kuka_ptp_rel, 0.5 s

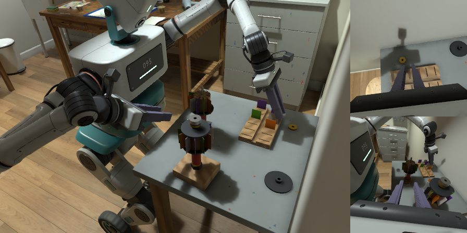R joints 145 97 -117 137 -44 63 -31, 306 -158 184, 21 81 -54, 97 -25 0, 36. L joints 127 27 -126 96 -82 59 64, 582 145 71, 43 0 -90, 1 -100 0, 20. Torso joints 199. Base. Camera 686 -653 652, -44 65 -61, 86 51 -7

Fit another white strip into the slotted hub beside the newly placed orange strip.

L: PTP_REL {A1 -1.18, A2 -0.09, A3 -0.66, A4 0.49, A5 -1.54, A6 -1.26, A7 1.24}
L: GRIP(0.0)
